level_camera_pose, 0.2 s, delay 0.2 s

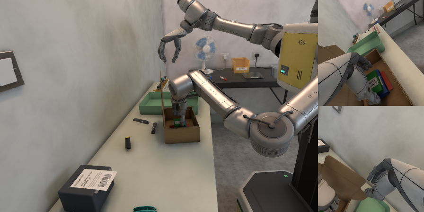R 36 144 931, -15 99 1, -99 -15 1, 24, tips 15 31 135, 25 71 135, 6 71 135, -11 72 131. L 74 413 835, 0 100 6, 4 6 -100, 87, tips 10 1 134, 25 -102 136, 7 -102 136, -11 -103 131. Base. Camera 1257, -3 38 93, 100 9 0
R509536483485599501401485501024t500500500i500500500m500500500r500500500 L518603459500600506504506400087t500500500i500500500m500500500r500500500 B500500500

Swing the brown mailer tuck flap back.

R499538460473596500404473502024 L529606458496595532511532406093t500503500i500497500m500496500r500497500
